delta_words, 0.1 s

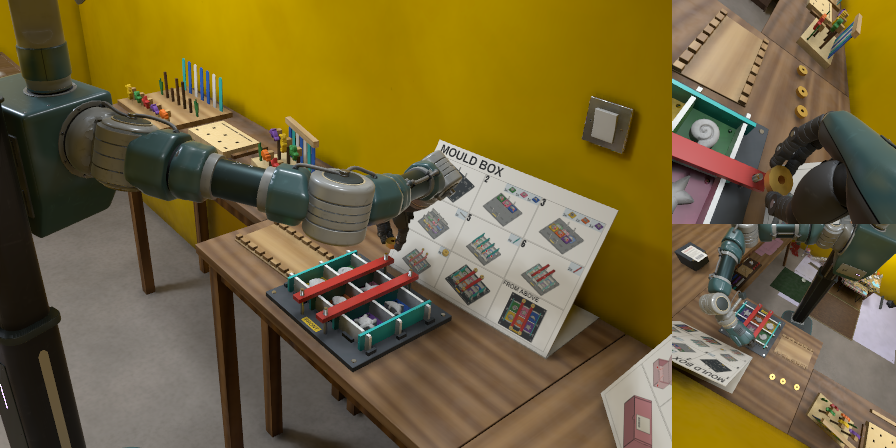R 133 728 1201, 0 100 1, -49 0 87, 20, tips 14 28 124, 24 63 125, 6 64 125, -10 42 56, -22 42 51. Base. Camera 833, 1 50 87, 100 -2 0

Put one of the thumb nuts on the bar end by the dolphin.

R right 26 down 2 near 45 cw 1 close 15t502521493i498489496m500490496r500500500l500500500 B500500500
